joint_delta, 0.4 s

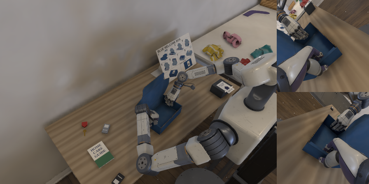R joints 69 39 -95 85 108 -51 -65, 511 -114 45, 1 -4 -100, -13 99 -4, 4, tips 15 35 124, 17 54 124, 4 54 123, -12 56 120, -28 54 109. L joints 34 32 -44 94 69 -79 -54, 486 122 37, 2 12 -99, 3 99 12, 3, tips 18 -33 124, 25 -52 125, 4 -50 123, -12 -48 121, -28 -51 109. Torso joints 730. Base. Camera -38 720 1169, 52 -47 -72, -66 -75 1

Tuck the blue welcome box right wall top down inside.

R540461445501423490594496t501526489i502483492m500495497r500500500l501499500 L497498497485502501488497t500467486i495515493m500505498r500500500l500500500 T498 B500500500
